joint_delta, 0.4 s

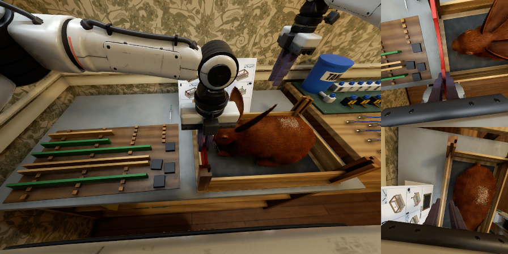R joints 110 31 -112 39 110 -96 -84, 608 -373 1067, 0 0 -100, -100 0 0, 26. L joints 106 4 -97 98 105 -82 -88, 360 -57 987, 1 0 -100, 0 -100 0, 9. Torso joints 376. Base. Head -3 50. Camera 147 -4 1341, 64 -3 -76, -5 -100 0

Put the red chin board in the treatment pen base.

R501499500498500498499500 L466493454510457547513491 T498 B500500500 E500499
